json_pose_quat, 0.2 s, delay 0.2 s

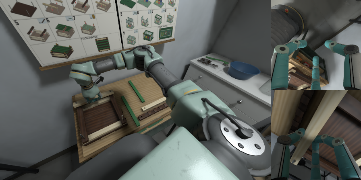R 550 -53 234, 21 -3 -98, -97 11 -21, 17, tips 0 -38 152, 5 2 142, -6 2 142. L 300 403 297, 0 0 -100, 29 96 0, 49, tips 0 33 147, 28 -17 146, -28 -16 147. Base. Head -34 46. Camera 92 -43 714, 57 -40 -72, -57 -82 0
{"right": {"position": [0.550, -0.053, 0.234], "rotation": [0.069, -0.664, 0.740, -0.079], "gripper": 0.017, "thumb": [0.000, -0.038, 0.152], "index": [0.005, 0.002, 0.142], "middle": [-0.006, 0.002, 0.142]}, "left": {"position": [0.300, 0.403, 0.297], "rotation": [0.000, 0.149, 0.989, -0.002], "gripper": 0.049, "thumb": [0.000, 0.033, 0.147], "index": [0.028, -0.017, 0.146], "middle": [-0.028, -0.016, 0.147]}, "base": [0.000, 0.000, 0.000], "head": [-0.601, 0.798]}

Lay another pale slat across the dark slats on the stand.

{"right": {"position": [0.550, -0.052, 0.212], "rotation": [0.068, -0.664, 0.740, -0.080], "gripper": 0.002, "thumb": [0.000, -0.029, 0.151], "index": [-0.004, -0.002, 0.136], "middle": [0.004, -0.002, 0.136]}, "left": {"position": [0.301, 0.402, 0.297], "index": [0.028, -0.017, 0.147], "middle": [-0.028, -0.017, 0.147]}, "head": [-0.600, 0.797]}
